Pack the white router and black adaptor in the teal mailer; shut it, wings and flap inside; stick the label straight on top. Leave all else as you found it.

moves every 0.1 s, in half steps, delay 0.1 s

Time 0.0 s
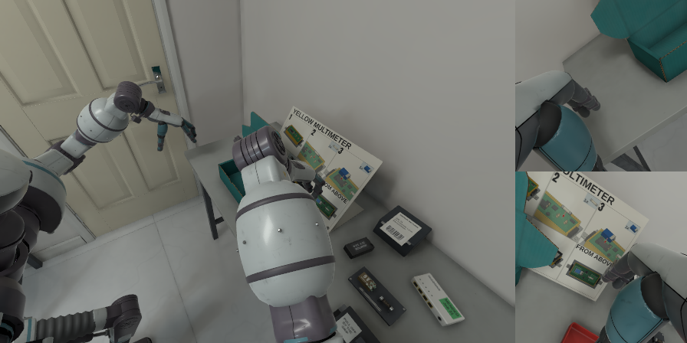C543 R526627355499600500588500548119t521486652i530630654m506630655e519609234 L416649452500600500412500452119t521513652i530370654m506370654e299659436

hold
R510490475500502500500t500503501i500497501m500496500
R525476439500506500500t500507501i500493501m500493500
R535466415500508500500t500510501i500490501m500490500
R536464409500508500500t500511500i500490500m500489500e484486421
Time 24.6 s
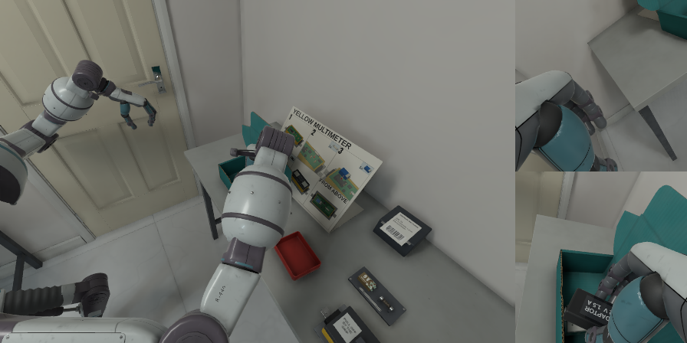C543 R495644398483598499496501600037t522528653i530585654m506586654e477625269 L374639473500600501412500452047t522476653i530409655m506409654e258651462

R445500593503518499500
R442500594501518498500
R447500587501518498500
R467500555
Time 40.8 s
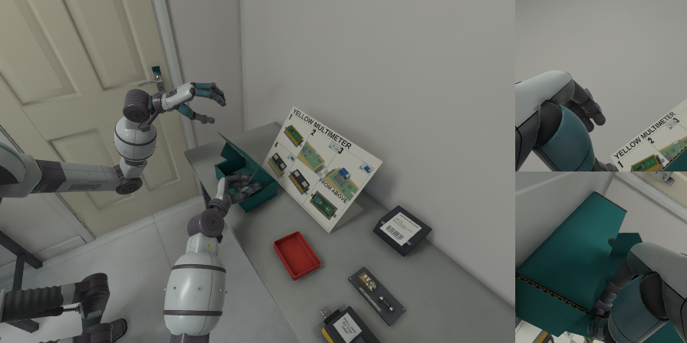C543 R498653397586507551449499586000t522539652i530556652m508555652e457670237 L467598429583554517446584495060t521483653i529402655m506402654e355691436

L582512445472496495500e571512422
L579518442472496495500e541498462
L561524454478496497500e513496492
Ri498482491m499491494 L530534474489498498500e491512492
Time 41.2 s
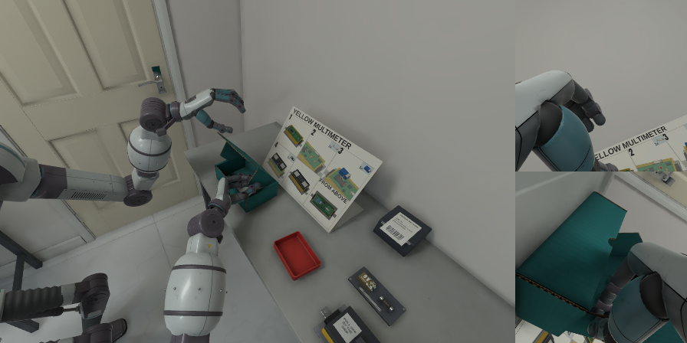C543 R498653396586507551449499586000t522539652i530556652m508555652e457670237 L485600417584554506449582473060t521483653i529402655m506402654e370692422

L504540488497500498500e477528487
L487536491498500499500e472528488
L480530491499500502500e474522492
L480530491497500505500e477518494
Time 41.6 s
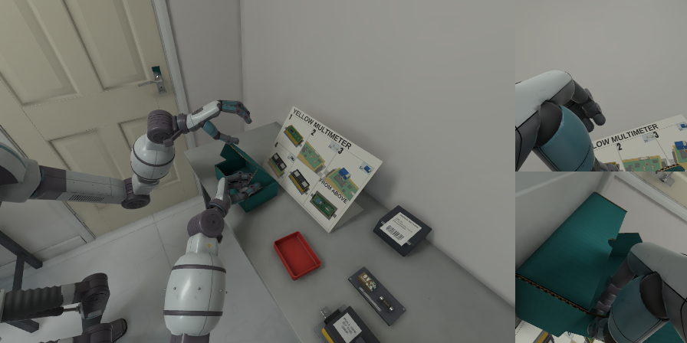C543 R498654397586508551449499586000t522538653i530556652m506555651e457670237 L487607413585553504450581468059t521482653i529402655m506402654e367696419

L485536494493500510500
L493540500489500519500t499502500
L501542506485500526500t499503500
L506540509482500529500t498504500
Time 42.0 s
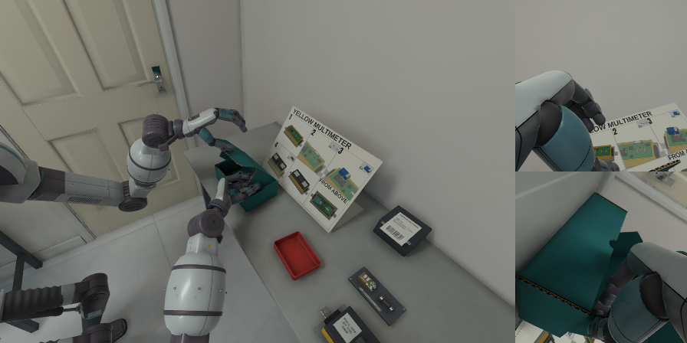C543 R498654397586507551449499586000t522538653i530556652m506555651e457670237 L483614411580560501444575464057t523480653i529402655m506402654e364698418

L509536508481500531500e524472519
L512536508482500534500t497506500e519460540
L514534512483500532500e516456543
L515534513481500531500t496509500e523462526
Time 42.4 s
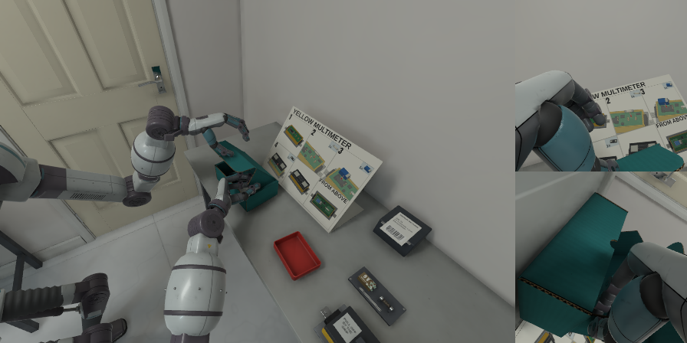C543 R498654397586507551449499586000t522538653i530556652m506555651e457670237 L484623413564576491430554454055t524478653i529402655m506402654e369692423

L515532513480502532500
L515530513483502532500t495509500
L515526513484500530500t495507501
L515524510482500529500e529466508
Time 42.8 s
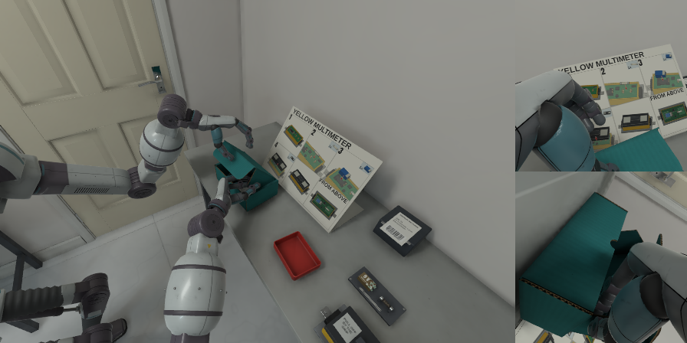C543 R498654397586507551449499586000t522538653i530555652m506555651e457670237 L486629415545587478419529448061t523484653i529402655m506402654e376684426

L512520508482500529500e518456527
L509518508484500530500t497498500e518454527
L505514506486500524500t497497500e519466511
L503508502492500512500t497495499
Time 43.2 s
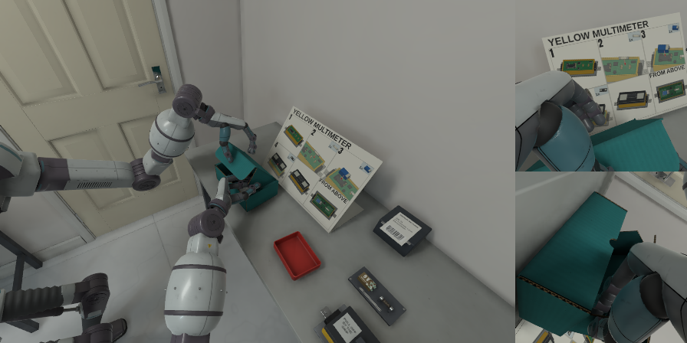C543 R498653397586507551449499586000t522538653i530555652m506555651e457670237 L488634416524591465416502446066t521489654i529402655m506402654e381675430

L502504501t498495499
Lt498494499
Lt498494500
hold
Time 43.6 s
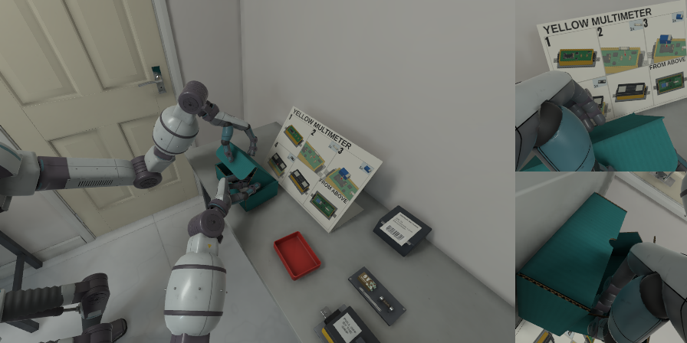C543 R498654397586507551449499586000t522538653i530555652m506555651e457670237 L488635416519590462416495446063t521486653i529402655m506402654e383673430

Lt498494500
hold
hold
hold
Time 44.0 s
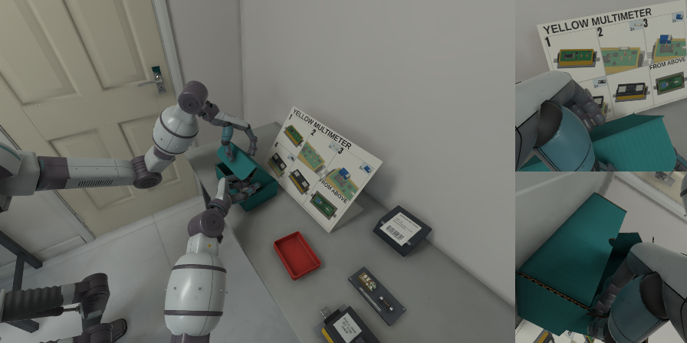C543 R498654397586507551449499586000t522538653i530555652m506555651e457670237 L488635416519590462416495446061t521483653i529402655m506402654e383673430

Lt499495500
Rt503518495i499491496m501495497
R498500499t501500500i500499500m500499500
Rt500499500i500501500m500501500
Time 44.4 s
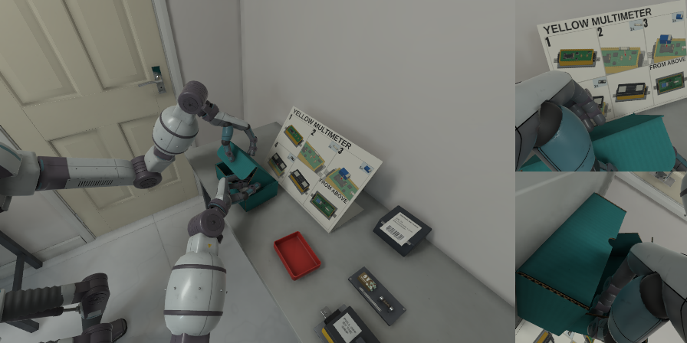C543 R498653397586507551449499586000t522537653i530555652m506555652e457670237 L488635416519590462416495446060t521482653i529402655m506402654e383673430

R496500499
R482500490t500501499i500502500m500502499
R458498476t500501499m500502500 Lt499496499
R441496466t500497499i500506500m499506500
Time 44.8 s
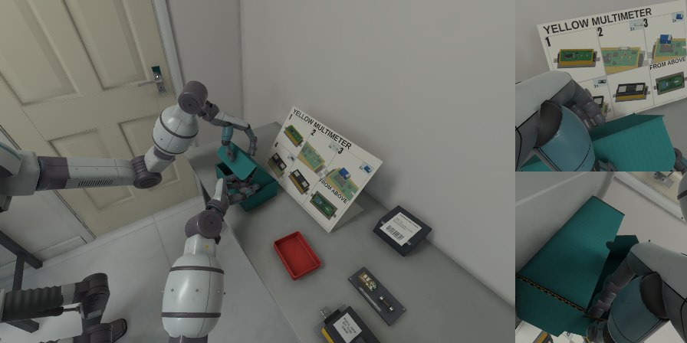C543 R495653395586507551449499586002t522535653i530557652m506557651e456670236 L488635416519590462416495446060t521482653i529402655m506402654e383673430

R436494463t499495500i500516502m499514502e481510465
R454492454502502501500t499492500i500522502m500519502e482500456 L503504502498498503500
R487486438503506507500t500492501i500520502m501520503e482486441 L505508506495494511500t500497500e505486506
R522480425502508511500i500513501m501515502e486470432 L505512506491492516500e504474519
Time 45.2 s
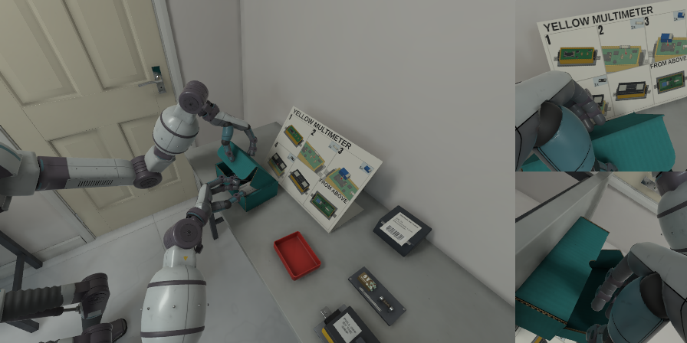C543 R484652385586508551449498586025t521529653i530575654m505574653e452672227 L488635417517590460417492445059t521482653i529402655m506402654e383673430

R550478420503510514500t500498501 L505512506489492516500t499497500e497468529
R565476421504512515500t500501500i500503500 L507514507491494513500e494472530
R569476421503512517500t500502500 L507514507495496507500e491484523
R552482439501508513500t500503500 L504518505t500494500e485496519
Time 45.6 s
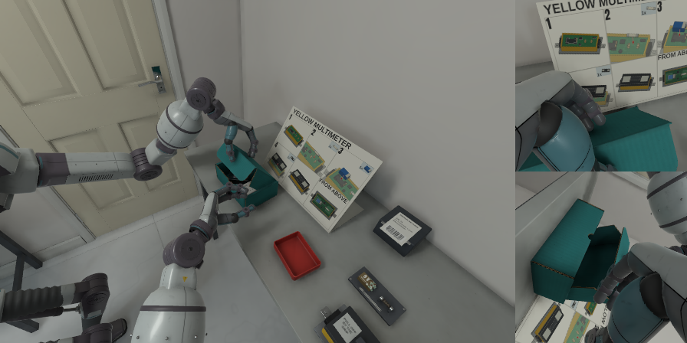C543 R495647368588516544457491590039t522526653i530584655m506585655e450664212 L489637417510589455421480442063t521485653i529402655m507401654e383667435

R528490470 L505518503t501495500i500501500m499500501e483498517
Rt500503500 L503520502502500497500t501492500i500503500m499501501e480502518
Rt500503500 L502524504503500495500t501490500i500504500e476506517
R501502503 L500524500503500495500m499502500e474512513
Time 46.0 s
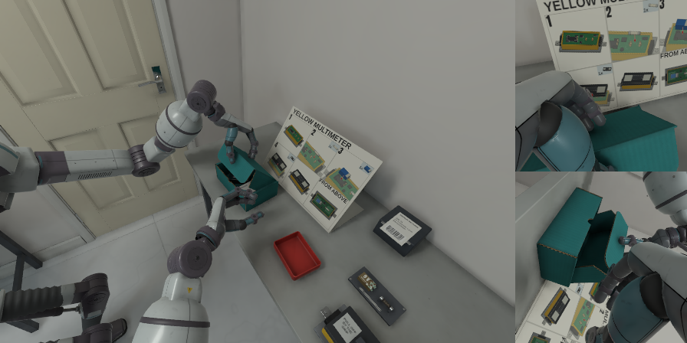C543 R500645361589520542459489591036t522529653i530585655m506585655e449657205 L489639418512589457421482442065t522487653i529404655m506400654e380665439

L498524496503500492500e475520507
L496526495505498489500t500491499
L493528493509500487500
L495526494507500490500
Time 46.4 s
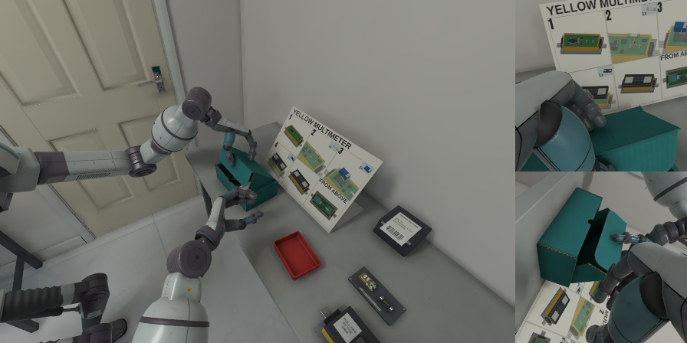C543 R500645361589519542460489591034t522531653i530585655m506585655e449657205 L488642417519590462420491441062t521486653i529406655m506401654e375668442

L498520496502500497500
hold
hold
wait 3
R505504503
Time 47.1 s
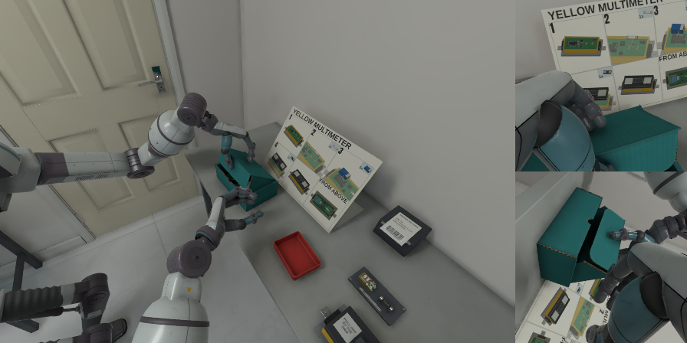C543 R500645361589519542460489591034t522531653i530585655m506585655e449657205 L487643417523591465420497441062t522486653i529406655m507400653e371671442

hold
Lt500492500
Li500499500
hold
R507502500501502503500 L503512502
R532496496506508512500 L505514503t500493500i500499500m499501501
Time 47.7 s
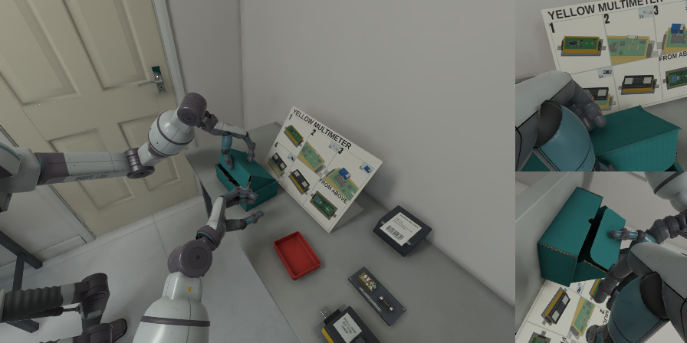C543 R500645362589519542460489591034t522531653i530585655m506585655e449657206 L487643417522591465420497441063t521486653i529406655m507400653e371671442

R560490490511514522500 L505518503497500501500t500496500i500497500m499500501
R574490488512518528500 L506520502t500497500i500495500
R574488488512520528500 L506520502
R574488488512520528500 L503520499501500498500t500497500i500501500m499499501
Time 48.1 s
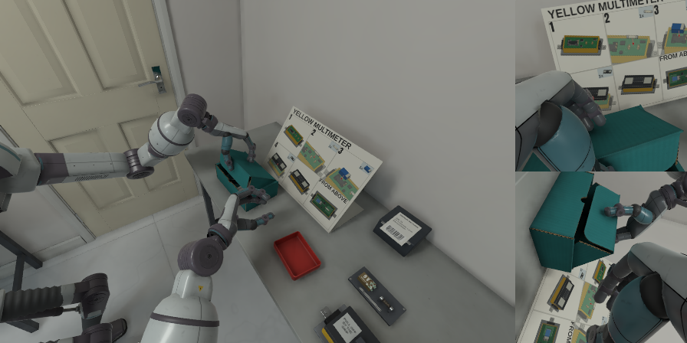C543 R511643359589530535470478593034t522531653i530585655m506585655e450658208 L488644417523591465419498441067t521489654i529403655m506400653e371672442

R574486488512518528500 L498522496506500492500t500490500i500506500m499501501
R574488488512518528500 L495526494509500487500
R575488486512520528500 L492526494510500485500
R575488486512520528500 L493526495507500486500
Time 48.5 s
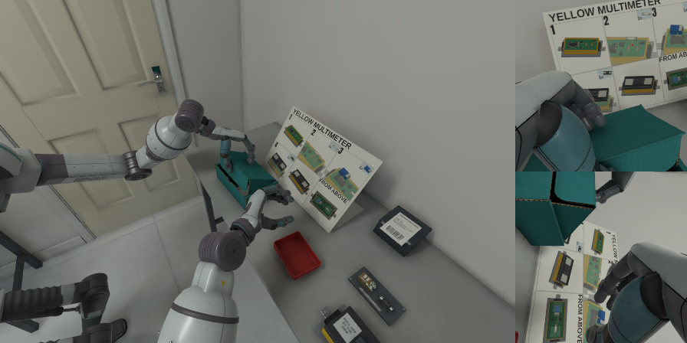C543 R526641356585546526490465593034t522531653i530585655m506585655e453659214 L487647417529591470420506441067t521490654i529406655m506400654e367676442

R575488486513518526500 L495526494507500486500
R574486488513518526500 L490524490511500484500
R575488486511520527500 L485522487513500482500
R575486486511520527500 L483516486506500487500
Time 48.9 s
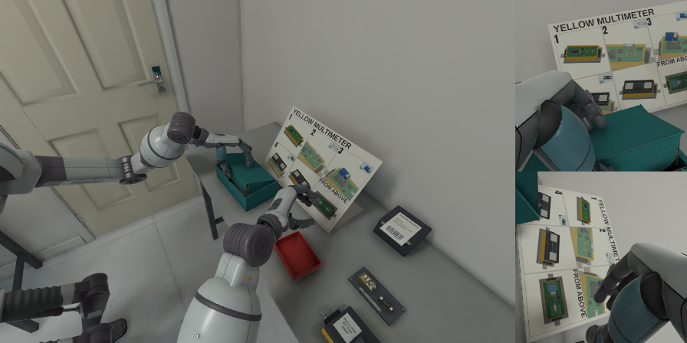C543 R542639353577561520511456589034t522531653i530585655m506585655e457658221 L485650415540589478421521442065t522488654i529407655m506398654e359682442

R575486486512520528500 L485510487499500497500
R575486483513518526500 L486508488493500507500
R575486483513518526500e524478539 L488510489490500515500
R576486485513520526500 L490510490487500518500t500496499i500502499m500509499
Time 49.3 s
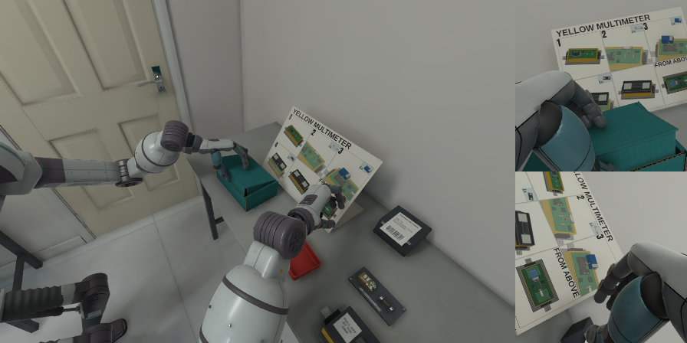C543 R558637349565574516533453582034t522531653i530585655m506585655e463655231 L482652413544588480422525442062t521483654i529407655m506394655e354686441

R576486485511520527500 L491508492485500519500t500503500i500493500m500504500e519484501
R575488483511518527500 L496510495485500519500m500503500e520484502
R575486483513520526500 L500512500487500518500e521488498
R577490483513520526500 L502510501491500513500t500501500
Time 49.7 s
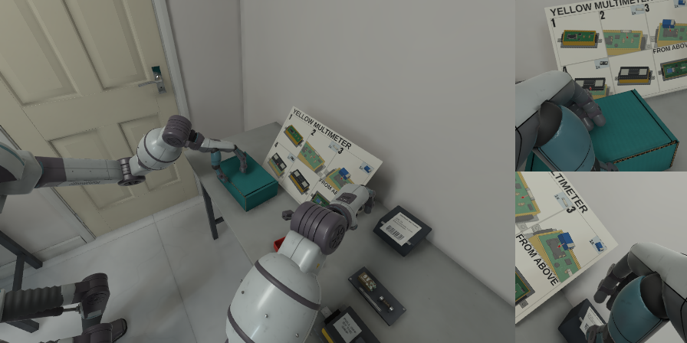C543 R574634346550585515554456571034t522531653i530585655m506585655e468649241 L480654411532590471420509440062t521483653i529402655m506399655e358683441

R577488483512520525500 L502506501
R577488483512520525500 L500488500m499503500
R572488484510518524500 L501464498498502503500
R544492489507512515500 L501444498m499501500
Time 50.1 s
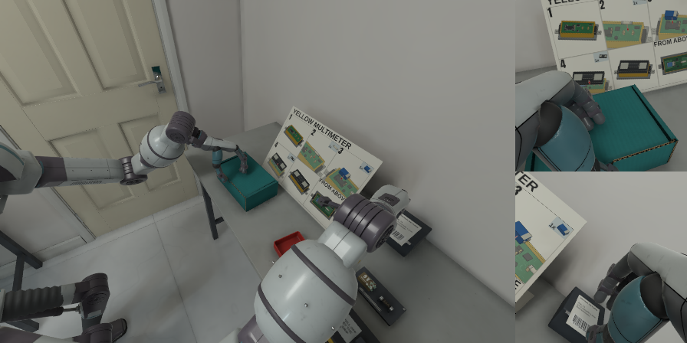C543 R590632342533593518572463558034t522531653i530585655m506585655e473640255 L480654411527591468420503440063t521484653i529400655m506400654e361682441

R515496496 L500442500m500499500
L498464499
hold
hold
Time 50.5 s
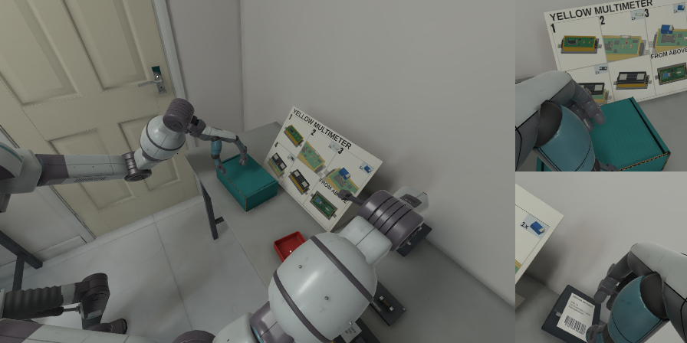C543 R596631341527594520578466553034t522531653i530585655m506585655e475636260 L480643411526591467419502441063t521484653i529400655m506401654e367676442

hold
hold
hold
R498498499
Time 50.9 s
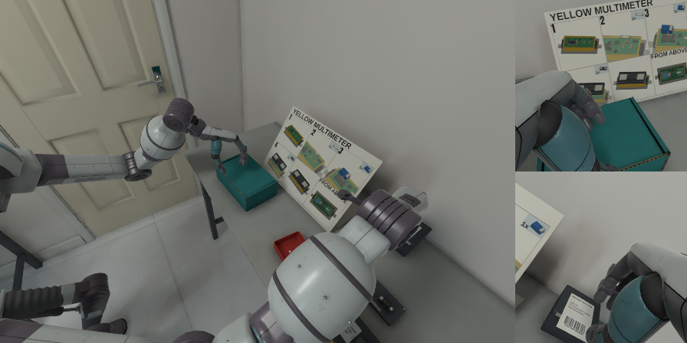C543 R596631341528594520578466553034t522531653i530585655m506585655e475636259 L480643411526591467419502441063t521484653i529400655m506400654e367676442

R498498499
hold
hold
R513532506508500488500
R525564513516500477500
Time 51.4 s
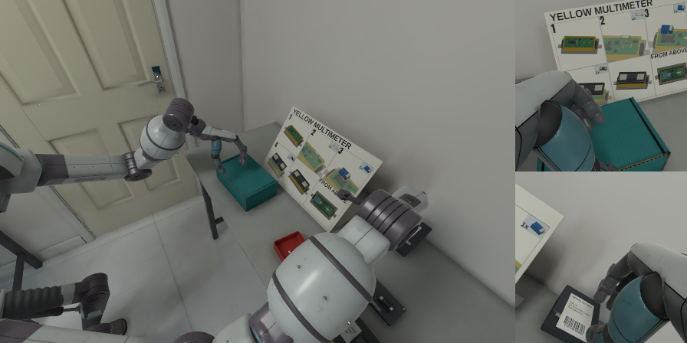C543 R595631341528594520578466553034t522531653i530585655m506585655e475636259 L480643411526591467419502441063t521484653i529400655m506400654e367676442

R530588513518500474500
R527584514519500472500
R515584510519500469500
R508578506519500469500
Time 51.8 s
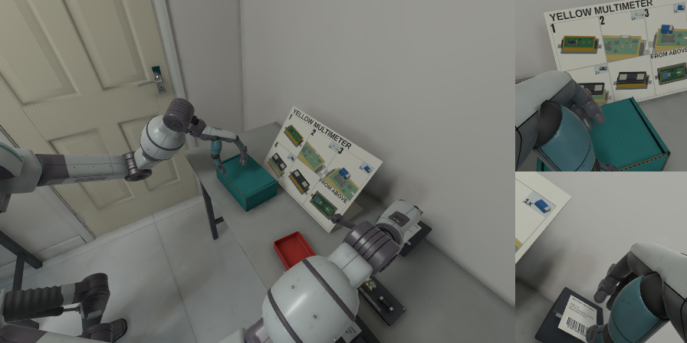C543 R602646344544584531570446548034t522531653i530585655m506585655e470651257 L480643411526591467419502441063t521484653i529400655m506400654e367676442

R510568507517500475500
R518552513514500483500
R524532519508500488500
R525516517
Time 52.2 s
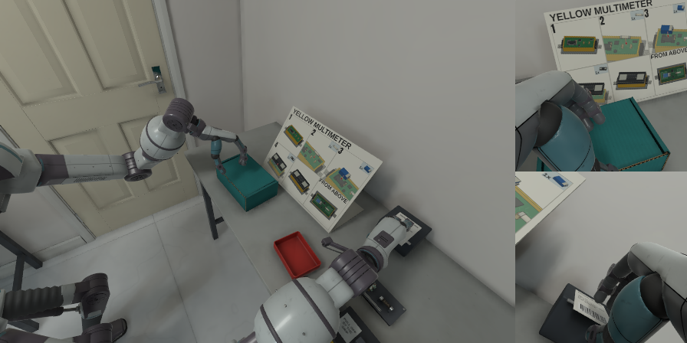C543 R605659347558571540559430540034t522531653i530585655m506585655e465663256 L480643411526591467419502441063t521484653i529400655m506400654e367676442

R515504510
R505500503
hold
hold
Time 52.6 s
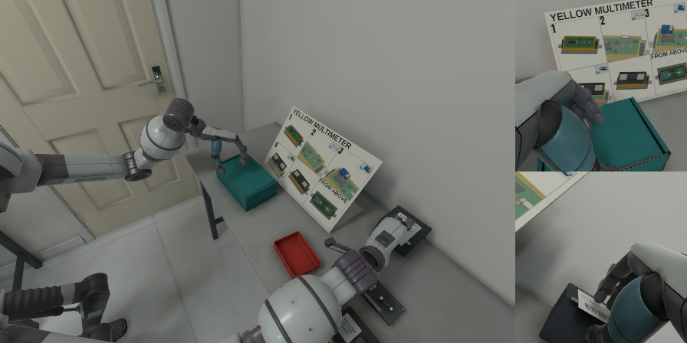C543 R608661349559569541557428539034t522531653i530585655m506585655e466662259 L480643411526591467419502441063t521484653i529400655m506400654e367676442

hold
hold
R499500502
hold
R501502503
